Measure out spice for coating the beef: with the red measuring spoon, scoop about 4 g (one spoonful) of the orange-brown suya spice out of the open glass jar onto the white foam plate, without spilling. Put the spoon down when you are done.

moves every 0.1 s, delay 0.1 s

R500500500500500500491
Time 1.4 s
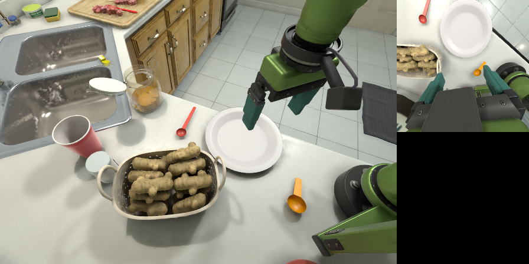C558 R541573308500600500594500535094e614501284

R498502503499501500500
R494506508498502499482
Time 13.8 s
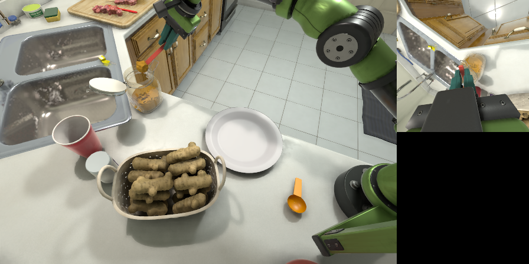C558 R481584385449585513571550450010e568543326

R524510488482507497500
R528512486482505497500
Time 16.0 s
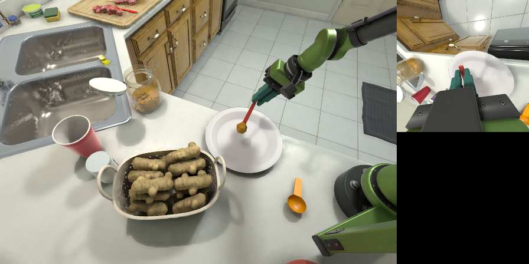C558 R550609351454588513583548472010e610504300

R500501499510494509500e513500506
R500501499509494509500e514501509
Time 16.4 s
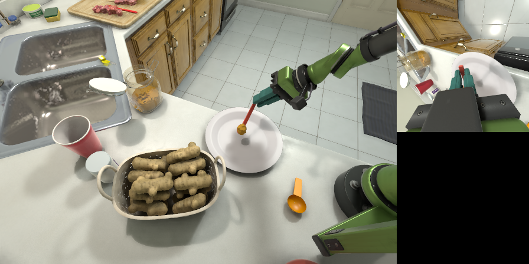C558 R551609351441578521577562487010e616503302

R498499499510492510500
R499498500512492511500
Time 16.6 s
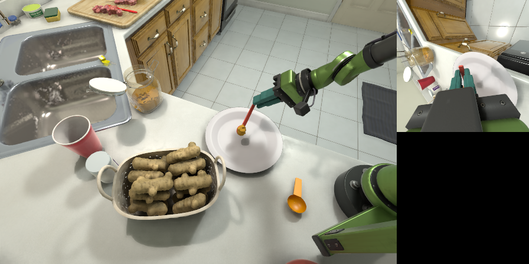C558 R550609350435572523573568495010e617504303

R499498499513492511500
R499498499513491510500
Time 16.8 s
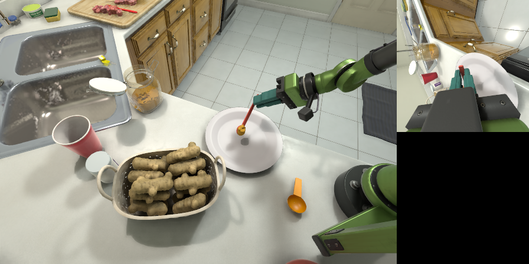C558 R550609350426562526566575508010e617505307

R499498499513490510500
R499498499512490511500
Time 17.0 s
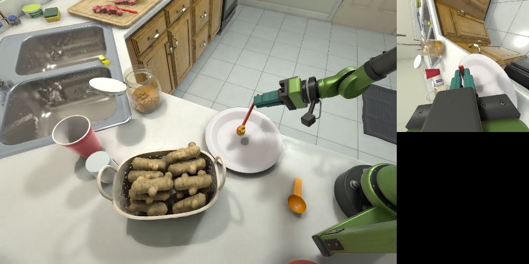C558 R550609350422556526561577517010e618506309

R499498498512490511500
R499498498512489511500
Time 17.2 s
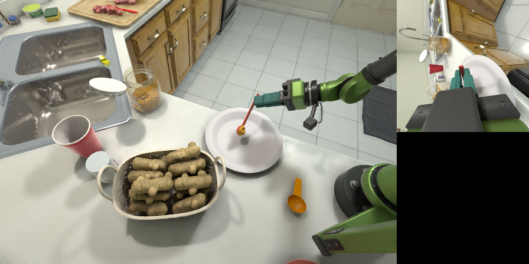C558 R550608349415547525553580528010e619508315

R499498498511489511500
R499498498511489511500
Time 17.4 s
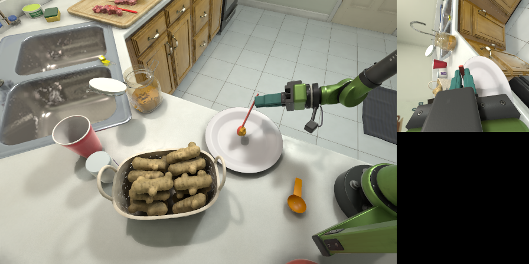C558 R549608349410538521543581539010e621511321

R499498498511489511500
R499498499510489511500e519523527
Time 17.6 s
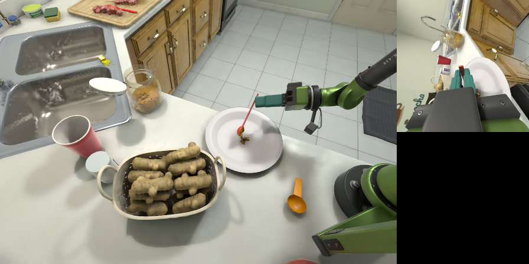C558 R549607349406528517533581549010e623515328

R499498499510488511500
R499498498510488510500
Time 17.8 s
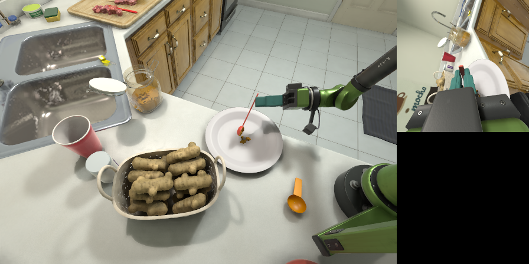C558 R549607348402519510522579558010e627521334

R499499498510488510500
R499499499509488511500
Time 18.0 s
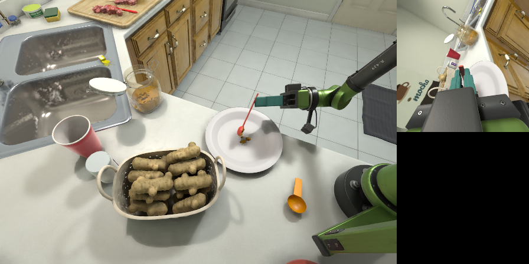C558 R549606348401511502510575565010e631526338

R499498499509488511500
R500498499509488510500
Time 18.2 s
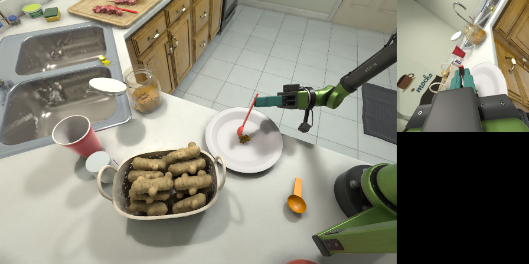C558 R548606348400501491495569572010e635534344

R500499499509488510500
R499499499508489509500
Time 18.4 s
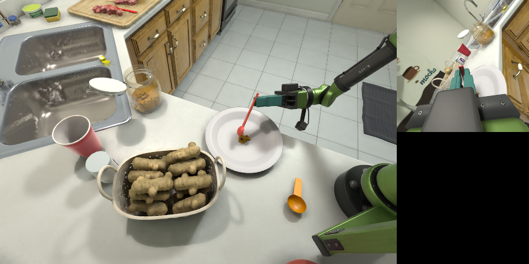C558 R549606347401496484486565575010e636536345

R499499499506492507500
R500500500503495504500
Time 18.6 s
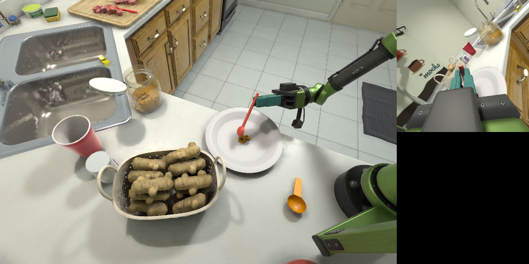C558 R548606347403491476476559577010e637541348

R500500500
hold
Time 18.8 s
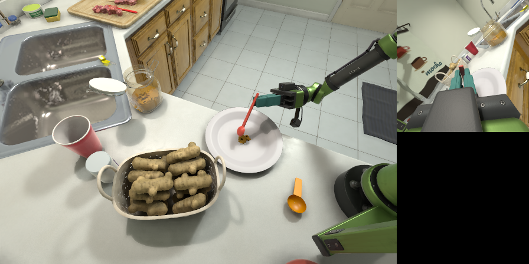C558 R548606347404489473472557577010e637543349

hold
hold
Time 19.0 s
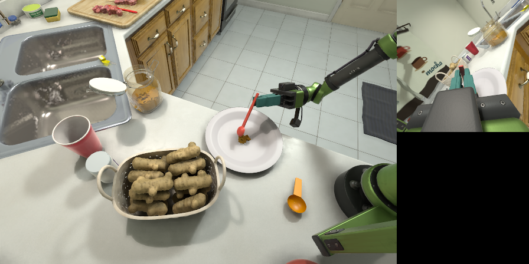C558 R548606347404489473472558577010e637543349

hold
hold
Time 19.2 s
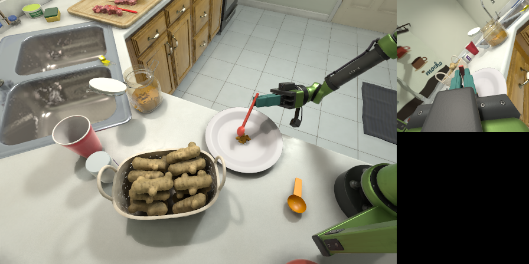C558 R548606347404489473472558577010e637543349

hold
hold
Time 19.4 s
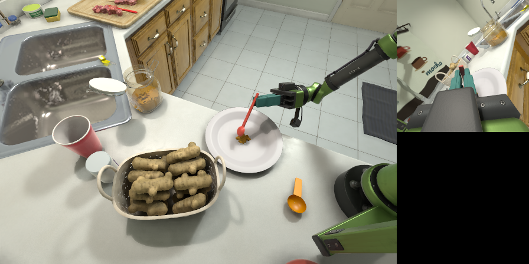C558 R548606347404489473472558577010e637543349

hold
R499500501497503498500
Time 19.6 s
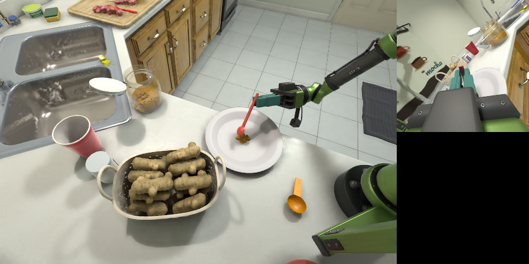C558 R548606347404489473472558577010e637543349

R498500502493507495500
R497500503490509493500
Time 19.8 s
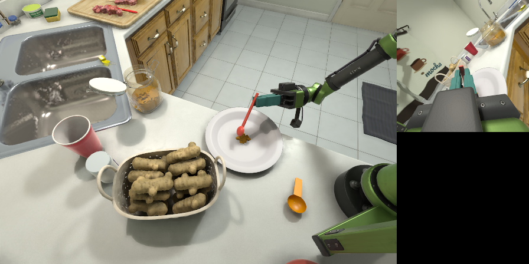C558 R548606347403490477476561576010e637542349

R495500504488509492500
R491500504487509491500
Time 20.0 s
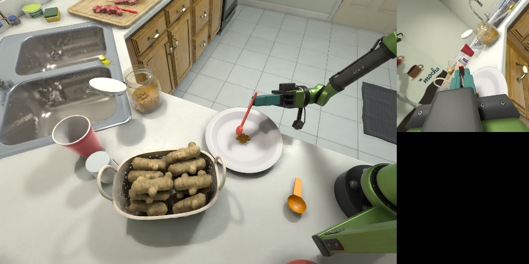C558 R547606348401494484485568572010e636539347

R489501504488509491500
R488502504488509491500
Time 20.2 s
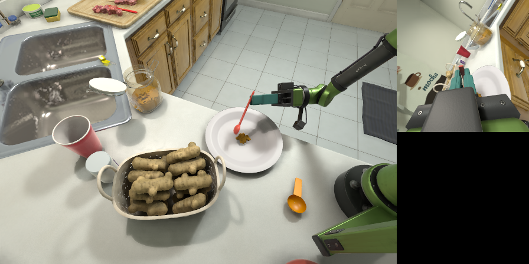C558 R545606349400500491494575565010e633535346

R488502505487509490500
R487502504487509490500
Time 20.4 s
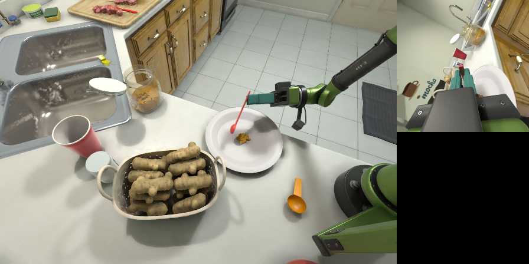C558 R542606350400506498504581558010e630532344

R486502504488508490500
R486502504488507489500
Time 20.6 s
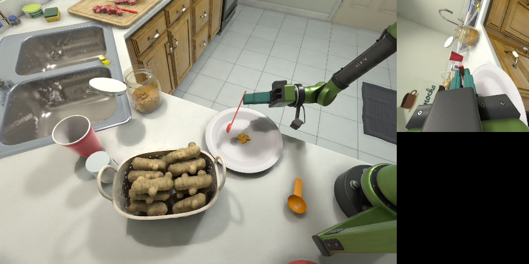C558 R539607351401514503514586549010e625527340

R485503504487507489500
R484503504487507489500
